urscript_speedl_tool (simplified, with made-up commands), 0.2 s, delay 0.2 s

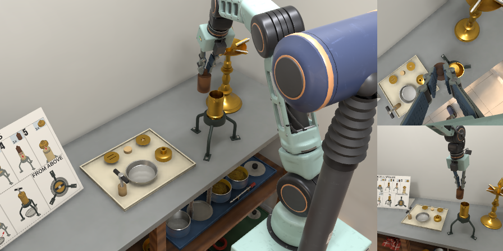R 75 814 1287, -14 93 34, 93 1 36, 17. Base. Camera 1145, 2 64 77, 100 -2 0

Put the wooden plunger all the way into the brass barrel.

speedl(in_tool([-0.029, 0.042, 0.037, -0.01, 0.02, 0.07]), a=5)
rq_move(240)
set_base([0.000, 0.000, 0.00])
